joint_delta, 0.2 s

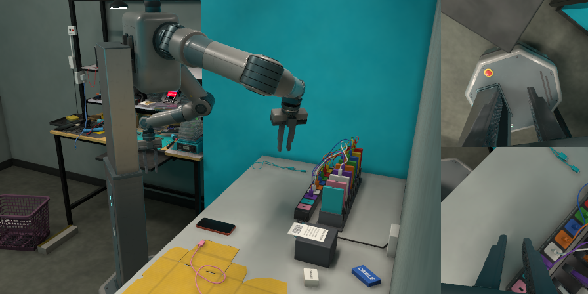R joints 62 79 -85 122 82 -60 -32, 444 -378 1052, 8 27 -96, 96 -27 0, 25. L joints 40 -11 142 112 152 81 124, 84 328 736, -4 -23 -97, 99 -16 0, 40. Torso joints 938. Base. Camera -393 -1644 1605, 38 86 -35, 91 -41 0

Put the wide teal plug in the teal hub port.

R533335473500410353534500 L499500500500500501500500 B500500500
